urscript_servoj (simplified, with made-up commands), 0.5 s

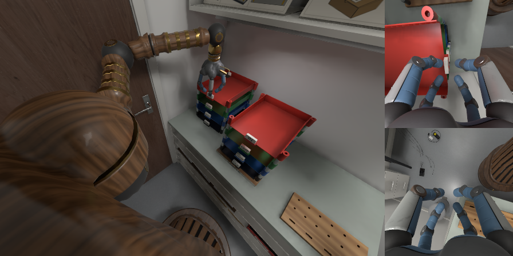R joints 99 105 -103 124 95 -96 -25, 326 -612 226, -39 -17 -90, 59 71 -39, 38, tips 0 -29 179, 29 0 179, 0 29 179, -29 0 179. L joints 60 98 -84 98 -84 92 -112, 704 375 328, 5 1 -100, -87 -49 -5, 48, tips 0 34 179, 34 0 179, 0 -34 179, -34 0 179. Torso joints 330. Base. Head 38 49. Camera 97 46 771, 51 40 -76, 61 -79 0
right: servoj([1.7202, 1.8384, -1.8021, 2.1659, 1.6609, -1.6707, -0.4418])
right: rq_move(206)
right: set_thumb([0.000, -0.029, 0.179])
right: set_index([0.029, 0.000, 0.179])
right: set_middle([0.000, 0.029, 0.179])
right: set_ring([-0.029, 0.000, 0.179])
left: servoj([1.0390, 1.7080, -1.4684, 1.7084, -1.4600, 1.6136, -1.9509])
left: rq_move(192)
left: set_thumb([0.000, 0.034, 0.179])
left: set_index([0.034, 0.000, 0.179])
left: set_middle([0.000, -0.034, 0.179])
left: set_ring([-0.034, 0.000, 0.179])
set_torso([0.330])
set_base([0.000, 0.000, 0.0000])
set_head([0.6562, 0.8633])

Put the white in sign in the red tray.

right: servoj([1.7193, 1.8382, -1.8023, 2.1653, 1.6608, -1.6708, -0.4415])
right: set_thumb([0.000, -0.028, 0.178])
left: servoj([1.1023, 1.7694, -1.4653, 2.0175, -1.4783, 1.6264, -1.7107])
left: rq_move(193)
left: set_index([0.034, -0.001, 0.178])
left: set_middle([0.001, -0.034, 0.179])
set_base([0.000, 0.000, 0.0004])
